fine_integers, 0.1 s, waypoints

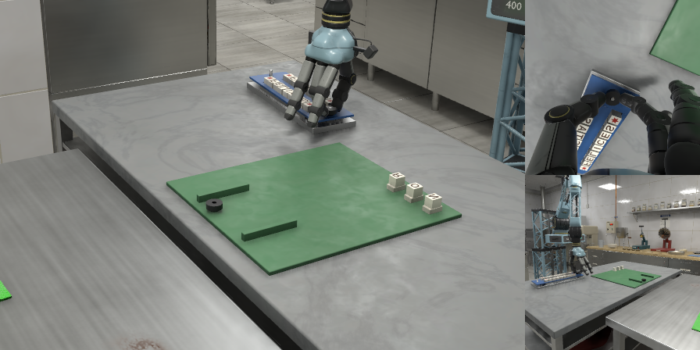R 464 -312 54, 1 0 -100, 100 1 1, 22, tips 0 -23 175, 30 101 173, 0 22 178, -30 103 173. Camera 1883 733 702, -68 -60 -42, -66 75 2
46351,-31200,5448,22039,22293,73,2165,0,-2329,17516,3034,10132,17345,0,2166,17773,-3034,10290,17347

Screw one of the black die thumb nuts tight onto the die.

46222,-31361,5248,25503,18223,72,652,0,-501,16820,3034,9568,17573,0,-579,16559,-3034,10843,16978
